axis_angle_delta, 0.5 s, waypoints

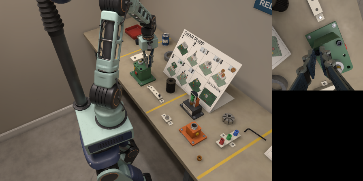R 360 318 981, 0 1 -100, -100 4 0, 12. Base. Camera -48 -648 1805, 22 67 -71, 93 -37 -6

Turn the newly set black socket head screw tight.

position: 0.0 -0.1 0.0; rotation: 0.00 0.00 -1.00 67.4; gripper: 0.0
base: 0.0 0.0 0.0
